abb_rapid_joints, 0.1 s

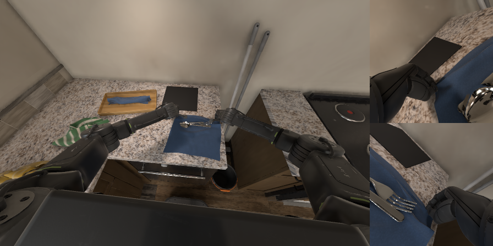R joints 56 34 -84 80 26 -49 66, 603 -147 925, 6 1 -100, 100 4 6, 0, tips 13 44 99, 19 48 104, 4 48 104, -10 46 103, -24 47 92. L joints 50 25 -73 75 18 -55 63, 617 108 926, 9 0 -100, -100 0 -9, 0, tips 17 -39 102, 18 -50 105, 4 -42 102, -10 -43 102, -23 -44 92. Torso joints 882. Base. Head 6 54. Camera 124 7 1543, 58 6 -81, 10 -100 0
T_ROB_R: MoveAbsJ [56.3,33.6,-84.2,80.4,25.8,-49.4,66.3], vmax, fine, tool0;
T_ROB_R: g_MoveTo 0.0;
T_ROB_R: Set_thumb [13.2,44.4,99.0];
T_ROB_R: Set_index [19.0,47.8,104.2];
T_ROB_R: Set_middle [3.8,48.4,104.1];
T_ROB_R: Set_ring [-10.5,45.7,102.5];
T_ROB_R: Set_little [-23.6,47.2,91.8];
T_ROB_L: MoveAbsJ [49.9,25.1,-72.9,75.5,18.3,-55.0,63.0], vmax, fine, tool0;
T_ROB_L: g_MoveTo 0.0;
T_ROB_L: Set_thumb [16.9,-39.4,101.6];
T_ROB_L: Set_index [17.7,-50.2,105.5];
T_ROB_L: Set_middle [4.1,-42.1,101.8];
T_ROB_L: Set_ring [-10.1,-42.5,102.5];
T_ROB_L: Set_little [-23.1,-43.9,92.2];
Set_torso [882.4];
Set_base [0.0,0.0,0.0];
Set_head [5.7,54.3];

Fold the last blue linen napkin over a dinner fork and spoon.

T_ROB_R: MoveAbsJ [55.9,33.6,-84.3,80.5,24.9,-49.4,66.8], vmax, fine, tool0;
T_ROB_R: Set_thumb [16.8,62.6,88.2];
T_ROB_R: Set_index [16.9,31.7,97.4];
T_ROB_R: Set_middle [4.2,41.3,100.9];
T_ROB_R: Set_ring [-10.5,44.7,102.5];
T_ROB_R: Set_little [-23.5,46.3,91.8];
T_ROB_L: MoveAbsJ [49.9,24.7,-73.0,74.4,18.6,-54.6,62.7], vmax, fine, tool0;
T_ROB_L: Set_thumb [17.4,-64.0,86.3];
T_ROB_L: Set_index [16.4,-28.8,96.2];
T_ROB_L: Set_middle [4.2,-39.4,100.4];
T_ROB_L: Set_ring [-10.1,-42.8,102.5];
T_ROB_L: Set_little [-23.0,-44.3,92.2];
Set_base [-0.1,-0.1,0.0];
